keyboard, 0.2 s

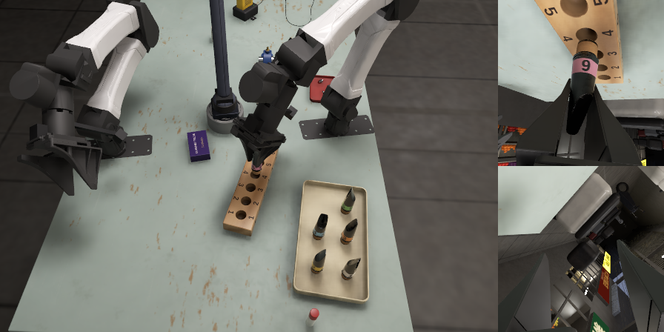R -330 634 411, 12 43 -89, 81 -56 -16, 75. L 18 677 513, -42 80 -42, 71 0 -71, 21. Camera 771, 1 81 59, 100 -1 0

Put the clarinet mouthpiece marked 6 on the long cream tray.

L> d25 r17 s10 q5 x3
